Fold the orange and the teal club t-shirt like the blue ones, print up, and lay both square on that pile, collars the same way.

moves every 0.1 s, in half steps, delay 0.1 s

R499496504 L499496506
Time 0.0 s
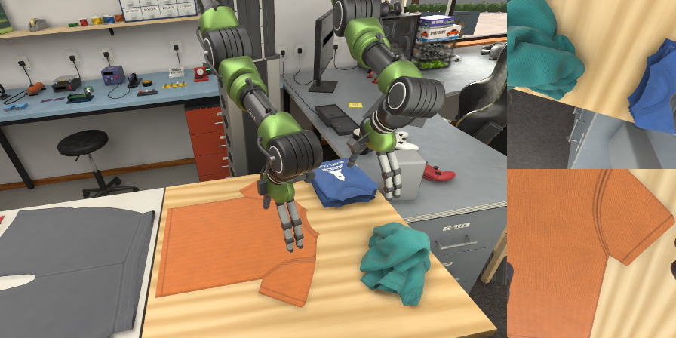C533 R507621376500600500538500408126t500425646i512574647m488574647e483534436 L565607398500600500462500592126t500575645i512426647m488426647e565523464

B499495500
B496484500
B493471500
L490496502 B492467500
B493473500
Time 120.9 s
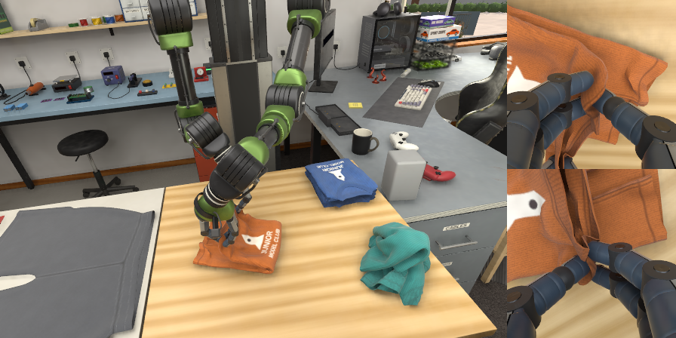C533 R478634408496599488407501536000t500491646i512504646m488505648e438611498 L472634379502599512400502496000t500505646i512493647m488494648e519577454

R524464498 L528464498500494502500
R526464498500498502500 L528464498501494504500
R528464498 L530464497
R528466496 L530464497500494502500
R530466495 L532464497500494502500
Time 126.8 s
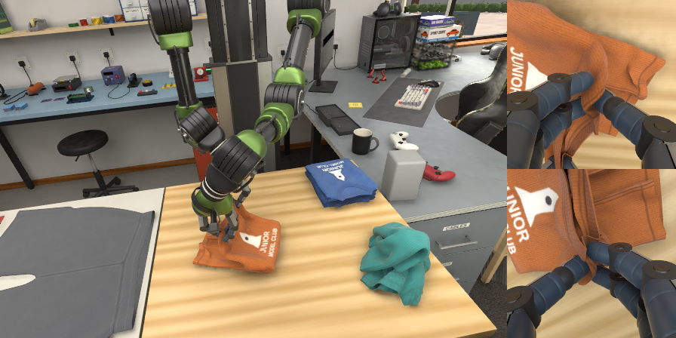C533 R478630408502599486406506533000t500491646i512504646m488505648e438611497 L472630379505599513400505496000t500505646i512493647m488494648e518575454

R502498501500500500500
hold
hold
R495502503 L495502503
R489506505500500498500 L487506505500502498500
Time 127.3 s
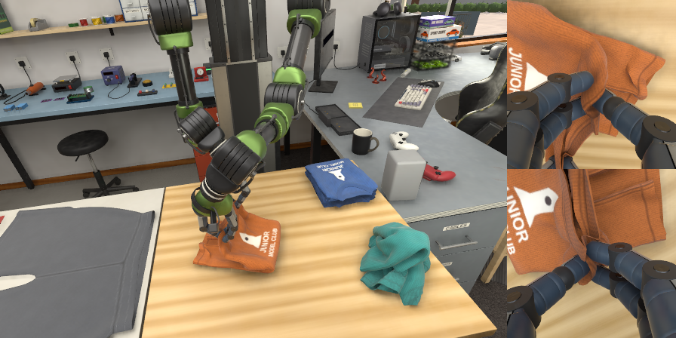C533 R478630408502599486406507533000t500491646i512504646m488505648e438611498 L472630379505599513400505496000t500505646i512493647m488494648e518575453

R481510506 L481510506500504498500
R479512507499498496500 L477512507499506496500
R475516506497498497500 L477516507
R475518508497500495500 L475518506499504496500
R475520508 L475520506499504496500
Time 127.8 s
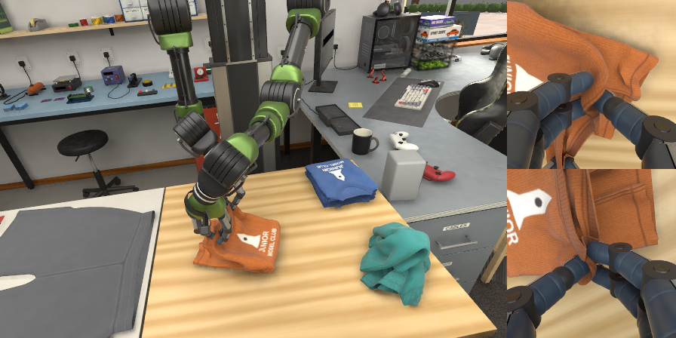C533 R474632409504599486406509532000t500491646i512504646m488505648e437611500 L468633380507599513400507499000t500505646i512493647m488494648e515573453

R473522508499500496500 L473522506499506496500
R473524508499498496500 L473524506500506498500
R473524506499498496500 L475524506500506498500
R477524505497500495500 L475524506500506498500
R477526505 L477524507499506496500
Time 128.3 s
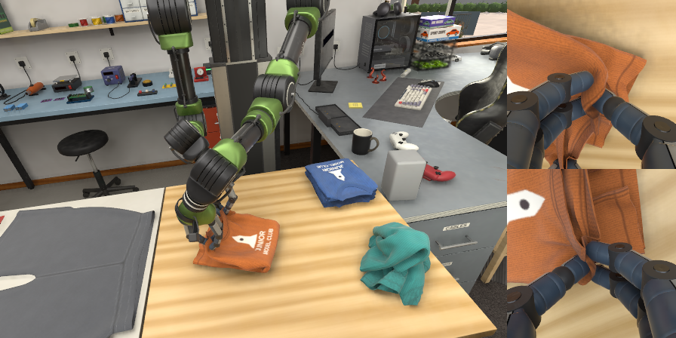C533 R468637410508599485406512531000t500491646i512504646m488505648e436611505 L462638380510599512400509503000t500505646i512493647m488495648e511568451

R479528507497500497500 L479524507499504496500
R479528507499500496500 L483522508499504496500e470410466
R481526506 L490516509e475420471
R482524504499500496500
R491516504
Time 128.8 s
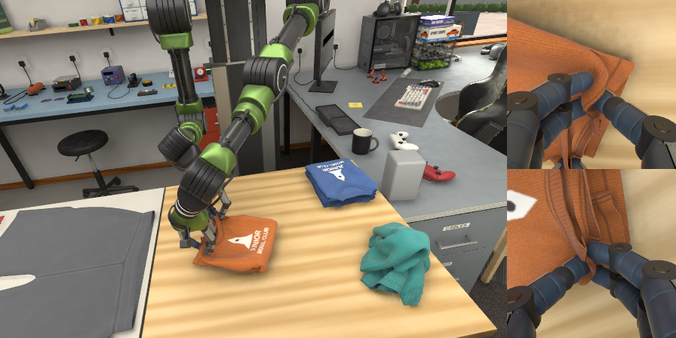C533 R464643411511598484406515532000t500491646i512504646m488505648e435611509 L458643381513599512401512506000t500505646i512493647m488495648e505554446

R497508503
hold
hold
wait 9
R500500502 L501500504500496502500e507528513
R500504502500500502500 L501502504499492504500e515560521
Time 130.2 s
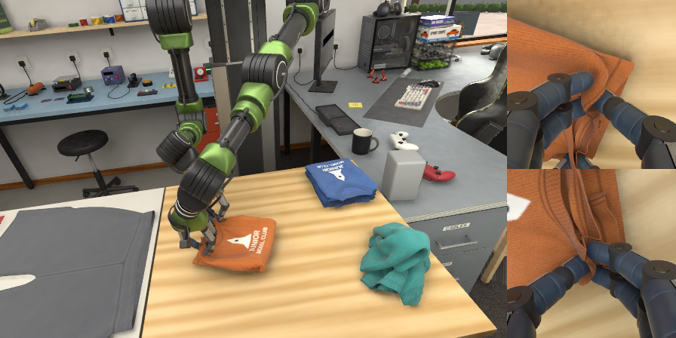C533 R463645411511598483406516531000t500491646i512504646m488505648e435611510 L458643381513599512401512506000t500505646i512493647m488495648e505552445

R499506502 L499508506498488509500
R499508502 L499510506498486511500
R499508502499500502500 L499514506497482513500
R499508502501500504500 L497514507497482513500
R499508502 L497514507497484513500
